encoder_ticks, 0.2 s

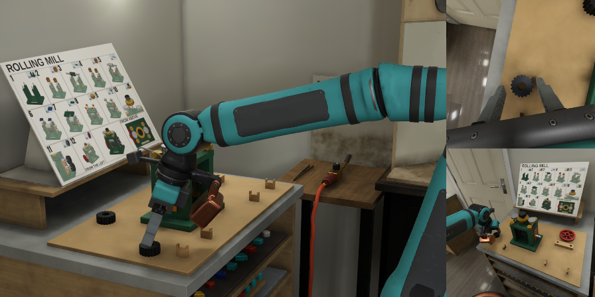R joints -1 -21 126 7 55 160, 512 31 52, 34 11 -93, 31 -95 0, 54. Camera -54 1172 576, 33 -91 -27, -94 -34 0
2037,1813,3481,2132,2671,3868,54

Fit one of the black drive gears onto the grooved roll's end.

2037,1818,3499,2134,2648,3864,54
